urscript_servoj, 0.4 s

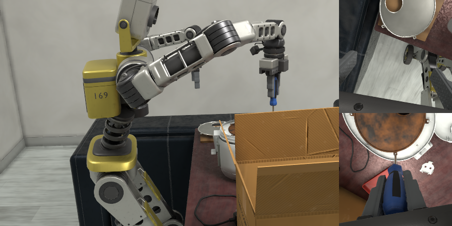R joints 121 16 -118 75 -56 84 92, 499 -87 319, -2 -2 -100, 67 74 -3, 24. L joints 132 98 -120 128 93 -103 31, 287 391 241, 0 0 -100, 0 -100 0, 110. Torso joints 397. Base. Camera 97 -1621 817, 3 94 -33, 100 -6 -7
servoj([2.1186, 0.2861, -2.0515, 1.3135, -0.9842, 1.4705, 1.5992]) # right
rq_move(200) # right
servoj([2.3092, 1.7182, -2.0977, 2.2308, 1.6185, -1.7938, 0.5468]) # left
rq_move(0) # left
set_torso([0.397])
set_base([0.000, 0.000, 0.0000])

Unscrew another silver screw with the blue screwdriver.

servoj([2.0440, 0.3404, -1.9246, 1.3674, -1.1147, 1.5079, 0.7776]) # right
rq_move(255) # right
servoj([2.3092, 1.7140, -2.0986, 2.2288, 1.6202, -1.7928, 0.5483]) # left
